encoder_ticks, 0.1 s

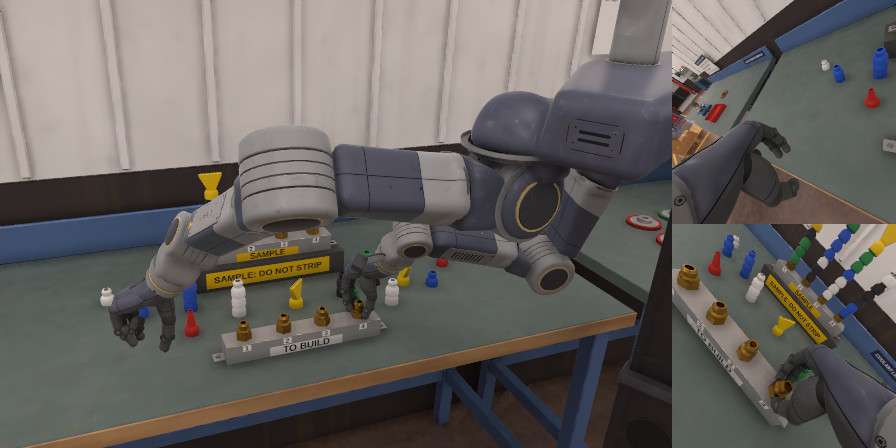R joints -16 21 -40 88 -20 -87 62, 445 42 907, 1 0 -100, 99 -16 1, 21, tips 15 28 124, 24 65 125, 6 64 125, -10 42 56, -22 41 51. L joints 68 99 -124 83 69 -29 56, 538 461 993, 0 0 -100, -94 -34 0, 38, tips 15 -20 124, 23 -74 125, 6 -73 125, -10 -40 66, -21 -39 60. Torso joints 685. Base. Camera -221 866 1555, 61 -68 -40, -74 -67 2
1871,2285,1598,3053,1815,1059,2755,21,15,28,124,24,65,125,6,64,125,-10,42,56,-22,41,51,2818,3174,637,2991,2835,1718,2680,38,15,-20,124,23,-74,125,6,-73,125,-10,-40,66,-21,-39,60,685,0,0,2048

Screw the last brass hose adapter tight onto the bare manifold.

1745,2379,1655,2924,1789,885,3041,7,17,50,118,23,54,122,6,56,121,-10,42,56,-21,41,51,2817,3174,637,2990,2836,1718,2680,39,16,-20,124,23,-74,125,6,-73,125,-10,-40,66,-21,-39,60,685,0,0,2048
